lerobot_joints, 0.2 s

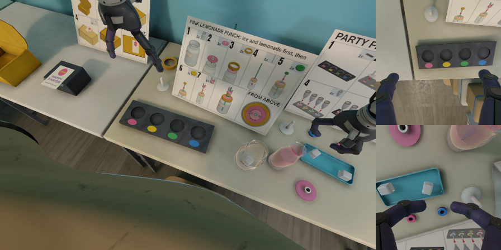R joints 102 36 -118 93 -67 6 84, 424 -303 98, 3 1 -100, 46 89 2, 34, tips 0 -26 130, 0 25 130. L joints 136 37 -125 111 -72 30 -112, 371 293 269, 0 0 -100, 0 -100 0, 126, tips 0 75 146, 0 -74 147. Torso joints 491. Base. Camera 83 23 582, 44 17 -88, 37 -93 0
{"right_j1.pos": 101.6, "right_j2.pos": 36.4, "right_j3.pos": -117.8, "right_j4.pos": 93.4, "right_j5.pos": -66.7, "right_j6.pos": 5.7, "right_j7.pos": 83.7, "right_grip.pos": 27, "right_thumb_x.pos": 0.0, "right_thumb_y.pos": -25.8, "right_thumb_z.pos": 129.9, "right_index_x.pos": 0.0, "right_index_y.pos": 25.2, "right_index_z.pos": 130.3, "left_j1.pos": 135.6, "left_j2.pos": 36.8, "left_j3.pos": -124.9, "left_j4.pos": 111.3, "left_j5.pos": -72.1, "left_j6.pos": 29.7, "left_j7.pos": -111.5, "left_grip.pos": 100, "left_thumb_x.pos": 0.0, "left_thumb_y.pos": 74.6, "left_thumb_z.pos": 146.0, "left_index_x.pos": 0.0, "left_index_y.pos": -74.0, "left_index_z.pos": 146.6, "t1.pos": 491.5, "forward.pos": 0.0, "left.pos": 0.0, "turn_left.pos": 0.0}

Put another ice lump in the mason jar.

{"right_j1.pos": 95.9, "right_j2.pos": 37.8, "right_j3.pos": -118.4, "right_j4.pos": 87.8, "right_j5.pos": -64.0, "right_j6.pos": 4.3, "right_j7.pos": 86.3, "right_grip.pos": 27, "right_thumb_x.pos": 0.0, "right_thumb_y.pos": -25.7, "right_thumb_z.pos": 129.9, "right_index_x.pos": 0.0, "right_index_y.pos": 25.4, "right_index_z.pos": 130.2, "left_j1.pos": 135.6, "left_j2.pos": 36.8, "left_j3.pos": -124.9, "left_j4.pos": 111.3, "left_j5.pos": -72.1, "left_j6.pos": 29.7, "left_j7.pos": -111.5, "left_grip.pos": 100, "left_thumb_x.pos": 0.0, "left_thumb_y.pos": 74.6, "left_thumb_z.pos": 146.0, "left_index_x.pos": 0.0, "left_index_y.pos": -74.0, "left_index_z.pos": 146.6, "t1.pos": 491.5, "forward.pos": 0.0, "left.pos": 0.1, "turn_left.pos": 0.0}
